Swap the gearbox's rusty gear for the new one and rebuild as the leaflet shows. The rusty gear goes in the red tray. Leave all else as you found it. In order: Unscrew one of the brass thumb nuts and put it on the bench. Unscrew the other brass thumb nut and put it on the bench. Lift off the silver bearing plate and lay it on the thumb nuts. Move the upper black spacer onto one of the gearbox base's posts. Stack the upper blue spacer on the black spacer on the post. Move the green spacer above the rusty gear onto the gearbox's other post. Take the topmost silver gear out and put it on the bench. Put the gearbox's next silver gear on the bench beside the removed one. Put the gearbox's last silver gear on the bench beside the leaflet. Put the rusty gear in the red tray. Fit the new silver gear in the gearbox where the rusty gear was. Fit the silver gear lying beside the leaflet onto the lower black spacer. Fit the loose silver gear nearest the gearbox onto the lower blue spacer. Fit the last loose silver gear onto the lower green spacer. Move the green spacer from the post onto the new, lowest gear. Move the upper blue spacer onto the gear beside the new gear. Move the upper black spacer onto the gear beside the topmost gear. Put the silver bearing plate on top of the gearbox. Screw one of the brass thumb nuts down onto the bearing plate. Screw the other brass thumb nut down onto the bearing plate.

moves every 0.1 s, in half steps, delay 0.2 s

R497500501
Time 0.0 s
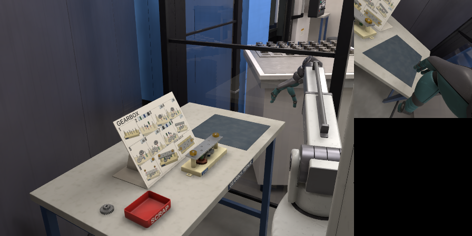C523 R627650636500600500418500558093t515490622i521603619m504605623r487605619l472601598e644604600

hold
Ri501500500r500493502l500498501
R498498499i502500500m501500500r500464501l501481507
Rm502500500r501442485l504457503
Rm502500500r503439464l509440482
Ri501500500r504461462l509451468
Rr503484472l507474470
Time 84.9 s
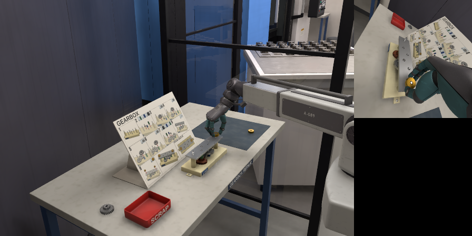C523 R540670599500600501413501451025t517527622i524566623m506567623r492529564l484531556e572617593

R495498504498414499500
R496498502498444499500
R496498502498474499500
Rt497516495
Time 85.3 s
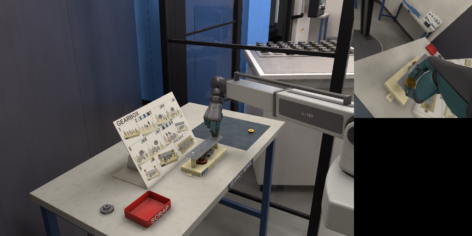C523 R540670600499600501470501404025t517528621i524567623m506568623r492529564l484531556e556618605

R497498501498498499500
hold
hold
R495498501500502500500t498511497i500495499m500494498r500500499
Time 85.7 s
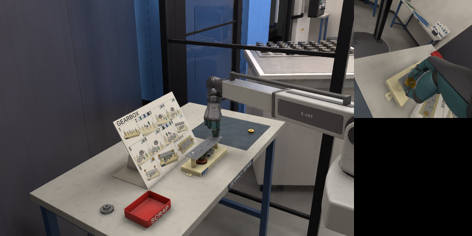C523 R540670600500600500482500402025t516528621i524567623m506568623r492529564l484531556e553618606

Rt500502500i500499500m500499500r500500499
R496498500500504500500t500499500i500501500m500501500r499500500l499500500
R497500501500508500500r499500500l499500500
R497500501500528500500t499499500i499501500m500501500r500500499l501500500
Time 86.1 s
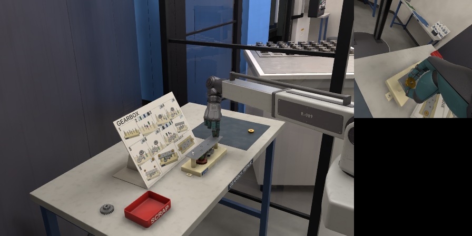C523 R540670600500600500481500402026t516527622i524567623m507569623r493529564l484531556e553618606

R497500501500552500500r501500500l501500500
R500500500500582500500t499497500i499503500m500504500
R500500500500604500500t500496500i500504500
R500500500500614500500t500497500
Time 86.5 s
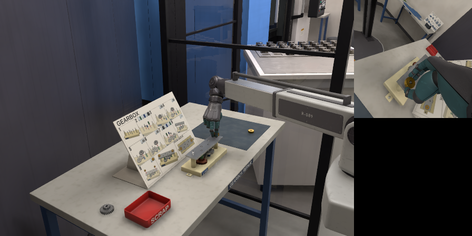C523 R539670600500600500462500408029t516525622i524569623m507570623r492529564l483531556e557618605

R500500500502616501500r499501504l500500506
R500500500502618501500r499501506l500500505
R501500498502618501500t499500500l499501509
R501500498502616501500r499500506l499500505
